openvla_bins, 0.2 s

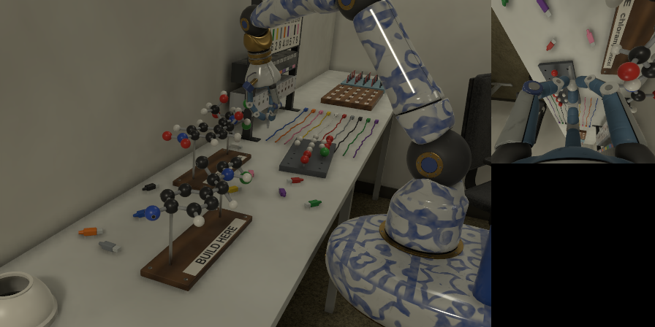R 60 -132 1305, 15 86 49, -57 -33 75, 12, tips 0 -15 146, 11 6 146, -13 7 146. Base. Camera 1306, 7 -93 -36

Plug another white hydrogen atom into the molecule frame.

106 132 97 102 105 125 0 128 128 128 128 128 128 128 128 128 128 128 128
